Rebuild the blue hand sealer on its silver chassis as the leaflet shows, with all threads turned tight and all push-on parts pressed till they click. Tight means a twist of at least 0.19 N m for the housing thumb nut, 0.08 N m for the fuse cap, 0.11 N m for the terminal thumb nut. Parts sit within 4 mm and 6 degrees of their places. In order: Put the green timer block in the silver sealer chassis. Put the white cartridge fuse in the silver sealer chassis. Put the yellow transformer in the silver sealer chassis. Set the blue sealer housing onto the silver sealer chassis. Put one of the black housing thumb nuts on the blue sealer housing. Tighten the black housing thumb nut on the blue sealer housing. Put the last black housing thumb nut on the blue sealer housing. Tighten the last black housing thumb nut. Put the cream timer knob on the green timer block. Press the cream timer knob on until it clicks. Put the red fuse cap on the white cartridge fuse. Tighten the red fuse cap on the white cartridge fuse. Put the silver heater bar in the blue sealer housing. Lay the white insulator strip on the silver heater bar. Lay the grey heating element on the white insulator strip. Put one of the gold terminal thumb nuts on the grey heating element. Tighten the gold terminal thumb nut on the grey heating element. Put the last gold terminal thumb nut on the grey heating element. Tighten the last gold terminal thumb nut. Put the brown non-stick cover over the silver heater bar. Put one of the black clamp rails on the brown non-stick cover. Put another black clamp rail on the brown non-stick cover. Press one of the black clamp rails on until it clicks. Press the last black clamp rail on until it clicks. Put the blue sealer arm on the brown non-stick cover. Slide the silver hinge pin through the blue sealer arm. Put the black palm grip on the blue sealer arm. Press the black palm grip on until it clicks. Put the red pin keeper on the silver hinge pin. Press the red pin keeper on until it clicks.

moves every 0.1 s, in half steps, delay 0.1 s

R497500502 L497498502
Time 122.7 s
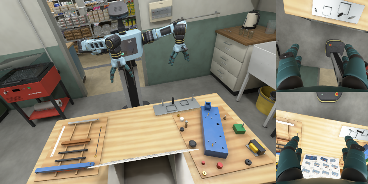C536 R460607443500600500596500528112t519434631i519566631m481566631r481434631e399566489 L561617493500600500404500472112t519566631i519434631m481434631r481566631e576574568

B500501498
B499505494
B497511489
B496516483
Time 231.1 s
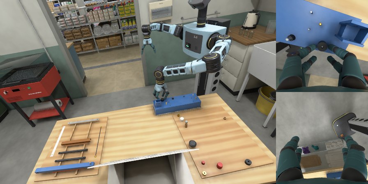C536 R508630593501600500599499489112t519434631i519566631m481566631r481434631e549590656 L521670457500600500407500464029t519523631i519478631m481477631r481522631e593597433

L510500500500550500500t500496500i500504500m500504500r500496500
L518500501500598500500t500497499i500505499m500505499r500495499
L524500499500638500500t500493498i500511497m500510497r500490497
L526500495502656499500t500490496i500516493m500514494r500486494
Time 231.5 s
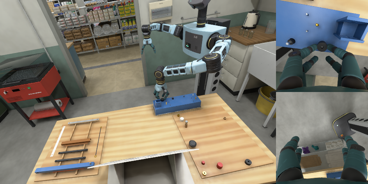C536 R508631593501600500599499489112t519434631i519566631m481566631r481434631e549590656 L522670457500600500401500483021t519519631i519482631m481482631r481517631e593597433

L526500491502662499500t500492497i500513495m500509496r500490496
L524500485500664500500t499493498i500511496m500503499r500496499e519492488
L520498480501664502500t499495499i500508498m500497502r500503502
L516498478500658500500t500496499i500507498m500496502r500504502
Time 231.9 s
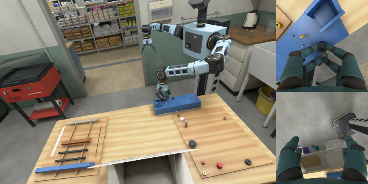C536 R508630593501600500599499489112t519434631i519566631m481566631r481434631e549590656 L526670456501600500422500562018t519517630i519483631m481493627r481507627e596597431

L511500484500616500500t500497499i500505498m500495502r500505502
L507500490500568500500t500497500i500504499m500495502r500505502
Lt500498500i500503499m500495502r500505502
L504500499500510500500
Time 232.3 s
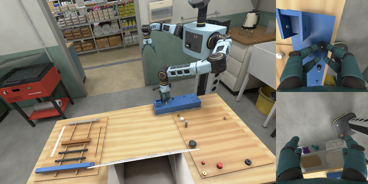C536 R508631593501600500599499489112t519434631i519566631m481566631r481434631e549590656 L528670453501600500480500598020t519518631i519482631m481488629r481512629e598596430

L503500500t500499500i500503500m500497501r500503501
Li500502500
Lm500498500r500502500
Lm500499500r500501500
L503500500500494500500t500499500i500501500m500501500r500499500
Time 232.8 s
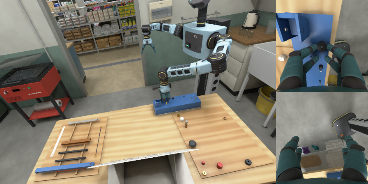C536 R508631593501600500599499489112t519434631i519566631m481566631r481434631e549590656 L528670453501600500484500599021t519518631i519481631m481484630r481516631e598596430

L502500503500482500500t500501500i500499500m500499500r500501500
L499500508500442500500t500503500i500497500m500497500r500503500
L496500515500398500500t500505500i500495500m500495500r500505500
L490498517500364500500
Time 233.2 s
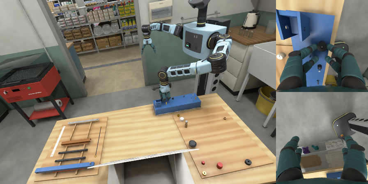C536 R508631593501600500599499489112t519434631i519566631m481566631r481434631e549590656 L528670453501600500475500597023t519519631i519480631m481483630r481517631e598596430

L486498518500348500500t500502500i500498500m500497500r500504500
L482498516500342500500e478498514
L478498511500340500500m500498501
L478498507500338500500
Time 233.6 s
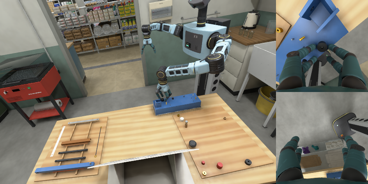C536 R508630593501600500599499489112t519434631i519566631m481566631r481434631e549590656 L526670456501600500416500554030t519523631i519477632m481479631r481521631e596597431

L478498501498346501500
L484500499498386501500
hold
L499500498501472502500
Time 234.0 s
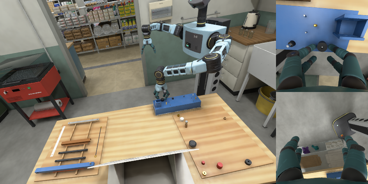C536 R508631593501600500599499489112t519434631i519566631m481566631r481434631e549590656 L522670457500600500403501475030t519523631i519477632m481477631r481522631e593597433

hold
hold
L503498500500500500500
Lt500495500i500505500m500505500r500496501
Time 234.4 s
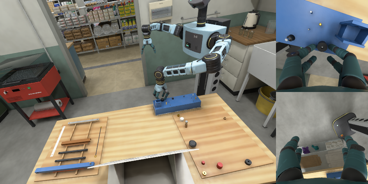C536 R508630593501600500599499489112t519434631i519566631m481566631r481434631e549590656 L521670456500600501407500464030t519523631i519477632m481477631r481522631e593597433

hold
L503496500498510501500t500497499i500504499m500504499r500498500
L510496500498550501500t500494498i500509497m500509497r500492497
L518496501498598501500t500498500i500501500m500501500r500499500
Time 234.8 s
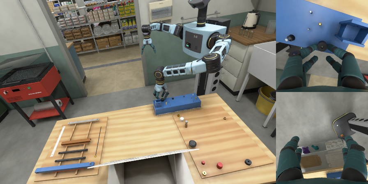C536 R508631593501600500599499489112t519434631i519566631m481566631r481434631e549590656 L521670457500600500406500466022t519519631i519481631m481482631r481519631e593597433

L524498499500636500500t500499500i500501500m500501500r500499500
L526498495500656500500t500496499i500507498m500504499r500496499
L526500491500662500500t500493497i500512496m500509497r500491497e514492489
L524500485500664500500t500495498i500509497m500505498r500494498
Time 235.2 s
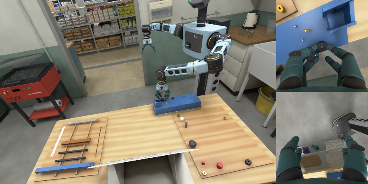C536 R508630593501600500599499489112t519434631i519566631m481566631r481434631e549590656 L525670456500600500406500534020t519518631i519482631m481486630r481515630e595597432

L520498480500666500500i500507498m500502500r500498500
L516498478500658500500t500498500i500505499m500498501r500502501
L511498484500616500500i500504499m500497502r500503502
L506498491500568500500t500498500m500496501r500504501
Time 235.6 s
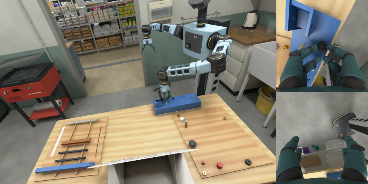C536 R508630593501600500599499489112t519434631i519566631m481566631r481434631e549590656 L527670454500600500465500594020t519518631i519482631m481489629r481511629e598596430

Li500503499
Lt499499499
Lm500498500r500502500
L503500500t500499500
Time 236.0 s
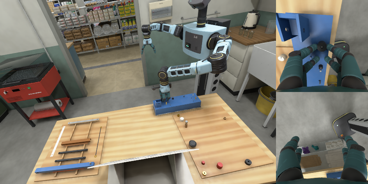C536 R508630592501600500599499489112t519434631i519566631m481566631r481434631e549590656 L528670453500600500484500599021t519518631i519481631m481486630r481515630e599596430

Lt500499500i500502499
L503500500500494500500i500501500m500501500r500499500
L502498503500482500500t500501500i500499500m500499500r500501500
L499498508500442500500t500503500i500497500m500497500r500503500
L496498515500398500500t500504500i500496500m500496500r500504500
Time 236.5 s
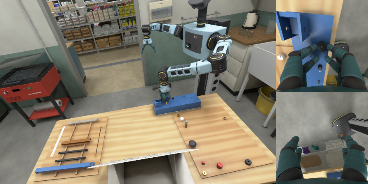C536 R508631593501600500599499489112t519434631i519566631m481566631r481434631e549590656 L528670453500600500479500598023t519519631i519480631m481485630r481516630e598596430

L490500517500364500500m500496500r500504500
L486500518500348500500m500496501r500504501
L482500516500342500500m500496501e476498515
L480500513500340500500r500503501
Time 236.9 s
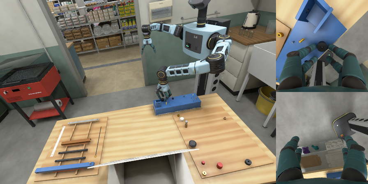C536 R508630593501600500599499489112t519434631i519566631m481566631r481434631e549590656 L526670456500600500422500562030t519523631i519477631m481480631r481520631e597597431

L479498506498340501500
L478500501498348501500
L484498499498388501500m500499500
L492498499500434500500
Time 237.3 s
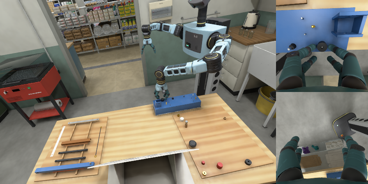C536 R508631593501600500599499489112t519434631i519566631m481566631r481434631e549590656 L522670457500600500401500483030t519523631i519477631m481478631r481522631e594597433

hold
hold
hold
hold
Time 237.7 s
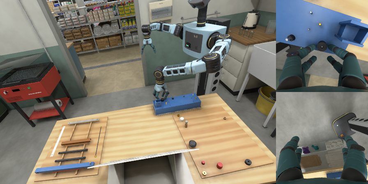C536 R508631593501600500599499489112t519434631i519566631m481566631r481434631e549590656 L521670456500600500407500464030t519523631i519477631m481477631r481522631e593597434

L503500500t500495500i500505500m500505500r500496500
L504500499501508502500t500496499i500506499m500505499r500494499
L511500502501550502500t500496500i500504500m500504500r500496500
L518500501501598502500t500496499i500506498m500505498r500494498
L524500499500638500500t500493497i500511496m500510496r500490496
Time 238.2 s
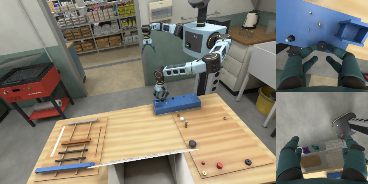C536 R508631593501600500599499489112t519434631i519566631m481566631r481434631e549590656 L522670457500600500405500469022t519519631i519481631m481481631r481518631e593597433

L526500495500656500500t500490496i500516494m500514494r500486494
L526498491500662500500t500492497i500514495m500510496r500490496e514492489
L525498486500664500500m500506498r500494498
L521498482500664500500i500512496m500501501r500499501
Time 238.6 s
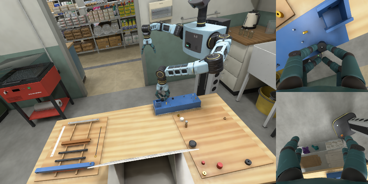C536 R508631593501600500599499489112t519434631i519566631m481566631r481434631e549590656 L525670456500600500410500544019t519517630i519483630m481493626r481507626e596597431

L517498480500658500500t500494498i500511496m500499501r500501501
L511498484500616500500t500495499i500509497m500498501r500502501
L506498491500568500500t500496499i500507498m500497501r500504501
Lt500497500i500505499m500495502r500505502
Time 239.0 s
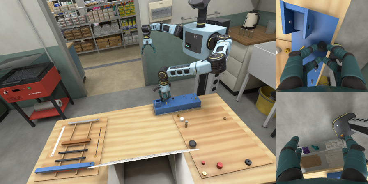C536 R508630592501600500599499489112t519434631i519566631m481566631r481434631e549590656 L528670453500600500472500596019t519517630i519482631m481492627r481508628e598596430

Lt500498500i500504499m500495502r500505502
Li500504499m500495502r500505502
Lt500499500i500503499m500496501
Li500502500m500498501
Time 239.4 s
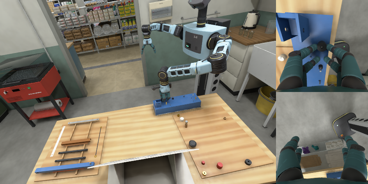C536 R508630593501600500599499489112t519434631i519566631m481566631r481434631e549590656 L528670453500600500484500599020t519518631i519481631m481487629r481513629e598596430

L503500500501496502500t500499500i500501500m500501500r500499500
L502500503501482502500t500501500i500499500m500501499r500499499
L499500508500442500500t500503500i500497500m500499500r500501500
L495500514500400500500t500505500i500496500m500497500r500503500
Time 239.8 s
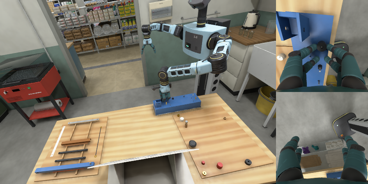C536 R508631593501600500599499489112t519434631i519566631m481566631r481434631e549590656 L528670453500600501479499598022t519519631i519480631m481486629r481514630e599596430

L490498517500366500500t500503500m500496500r500505500
L486498518500350500500i500499500m500495501r500506501e480500513
L484498515500344500500m500495501r500505501e478498514
L481498512500348500500m500495501r500504501e476496515
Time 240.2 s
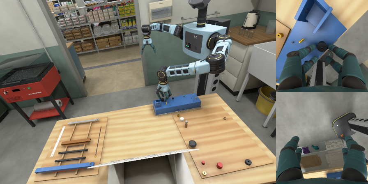C536 R508630593501600500599499489112t519434631i519566631m481566631r481434631e549590656 L526670456500600500422500563029t519522631i519477631m481482630r481519630e597597431

L488500507500388500500t500501500r500503501
L492498503500434500500
hold
Lr500501500
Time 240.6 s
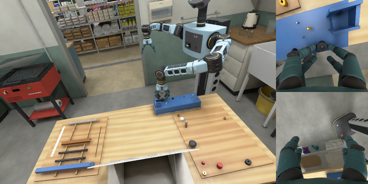C536 R508631593501600500599499489112t519434631i519566631m481566631r481434631e549590656 L523670457500600500400500510030t519523631i519477631m481478631r481522631e594596432

hold
L503500500
Lt500495500i500505500m500504501r500496500
Lt500497499i500506498m500504499r500495498
L504500499498510501500t500496500i500504500m500504500r500496500
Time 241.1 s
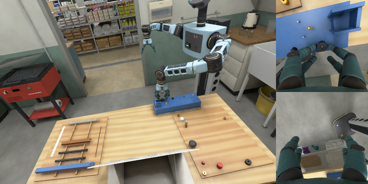C536 R508631593501600500599499489112t519434631i519566631m481566631r481434631e549590656 L523670457500600500400500508028t519522631i519478631m481478631r481522631e594596432

L510500497498550501500t500496499i500506498m500505499r500495499
L518500494500598503500t500492498i500512496m500510497r500490497
L522500489500636500500t500490496i500517493m500514494r500485494
L522498486500656500500i500516494m500511495r500488495
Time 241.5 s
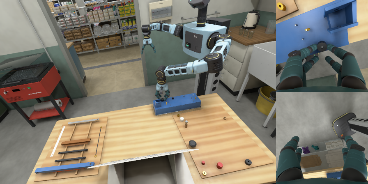C536 R508631593501600500599499489112t519434631i519566631m481566631r481434631e549590656 L524670457500600500404500527021t519518631i519482631m481485630r481515630e595596432

L518498481500662500500t500491497i500515495m500506498r500494498
L514498479500656500500t500493498i500512496m500500501r500500501
L510498483500616500500m500499501r500501501
L506498491500568500500t499495499i500510497m500498501r500502501
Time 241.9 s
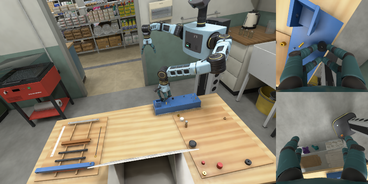C536 R508630592501600500599499489112t519434631i519566631m481566631r481434631e549590656 L527670454500600500456500590019t519517630i519483631m481493627r481507627e598597430

Lt499496499i500508498m500496501r500504501
Lt500497500i500506499m500495502r500505502
Lt500498500i500505499m500494502r500506502
Li500504499r500505502
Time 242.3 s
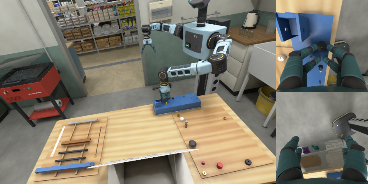C536 R508630592501600500599499489112t519434631i519566631m481566631r481434631e549590656 L528670453500600500484500599020t519518631i519482631m481489628r481510628e599597430

Lt500499500i500503499r500503501
L503500500500494500500i500501500m500501500r500499500
L502500503500482500500t500501500i500499500r500498499
L499500508500442500500t500503500i500497500m500499499r500501499e495494504
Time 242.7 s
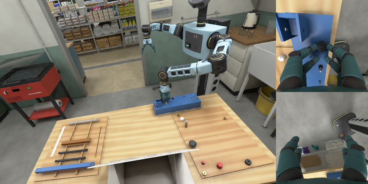C536 R508630592501600500599499489112t519434631i519566631m481566631r481434631e549590656 L528670453500600500484500599021t519518631i519481631m481486630r481514630e599597430

L495500514500400500500t500504500i500496500m500497500r500503500
L490500517500366500500m500497500r500503500
L486500518500350500500m500496501r500505501
L482498516500344500500m500495501r500506501
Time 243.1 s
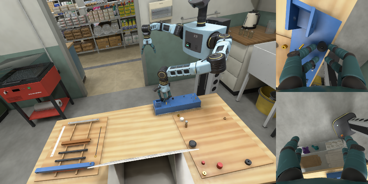C536 R508630593501600500599499489112t519434631i519566631m481566631r481434631e549589656 L527670454500600500445500583029t519522631i519477632m481484629r481515629e598596430

L482498513500350500500m500495502
L488498507498388501500m500496501r500504501
L495500504498434501500i500501500m500497501r500503501
hold
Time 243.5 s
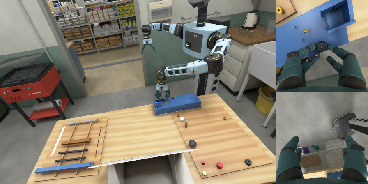C536 R508631593501600500599499489112t519434631i519566631m481566631r481434631e549589656 L524670457500600500402500520030t519523631i519477632m481480631r481521630e595597432

hold
Lm500499500
hold
Lt500495500i500505500m500504500r500496500
L500498500t500496499i500506498m500506499r500495499
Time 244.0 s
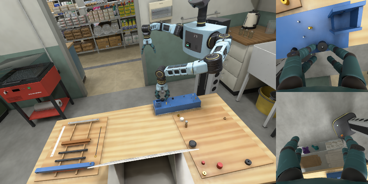C536 R508631593501600500599499489112t519434631i519566631m481566631r481434631e549589656 L524670457500600499400500508029t519523631i519478631m481478631r481522631e594597432

L502498499503510500500t500496500i500504500m500504500r500496500
L508498497502550499500t500496499i500506498m500504499r500496499e503494498
L515498494502598499500t500493498i500511497m500509497r500491497e508492494
L522498489500636500500t500491496i500516494m500513495r500487495
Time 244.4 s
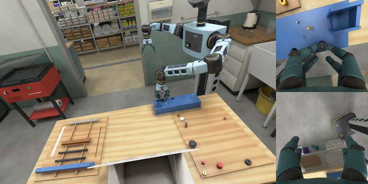C536 R508631593501600500599499489112t519434631i519566631m481566631r481434631e549589656 L524670457500600500401500514021t519518631i519481631m481483631r481518630e595597432

L522498486500656500500t500493497i500513495m500508497r500492497
L520498480500662500500t500494498i500511496m500503499r500497499
L516498478500656500500t500496500i500508498m500497502r500503502
L510498483500616500500t500497500i500506499m500495503r500505503
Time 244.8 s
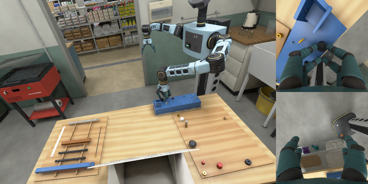C536 R508630593501600500599499489112t519434631i519566631m481566631r481434631e549590656 L527670455500600500438500578019t519517630i519482631m481492627r481508627e597597431

L506498491500568500500t500497500i500505499m500494503r500506503
Li500504499m500495502r500505502
Lt500498499i500504499m500496501r500504501
Lt500499499i500503499m500497500r500503500
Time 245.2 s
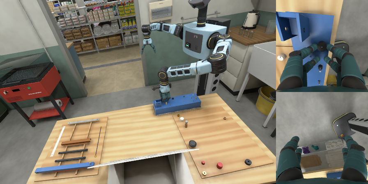C536 R508630592501600500599499489112t519434631i519566631m481566631r481434631e549590656 L528670453501600500483500599020t519518631i519482631m481487630r481513630e598597430

Lm500497500r500503500
Lt500499500i500502499m500499500r500501500
L501498502500494500500t500499500i500501500m500501500r500499500
L501498502500482500500t500501500i500499500m500501500r500499500
L499498508500442500500t500503500i500497500m500498500r500502500
